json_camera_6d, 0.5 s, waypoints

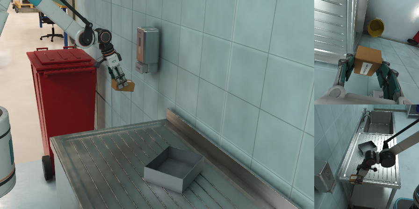R -189 -116 1804, 28 82 50, -44 -36 82, 66. Camera 760, 4 -93 -36
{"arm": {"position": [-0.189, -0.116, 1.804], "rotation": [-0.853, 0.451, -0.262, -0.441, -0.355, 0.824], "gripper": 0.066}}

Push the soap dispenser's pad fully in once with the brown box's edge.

{"arm": {"position": [-0.193, -0.178, 1.897], "rotation": [-0.852, 0.456, -0.259, -0.442, -0.360, 0.821], "gripper": 0.058}}
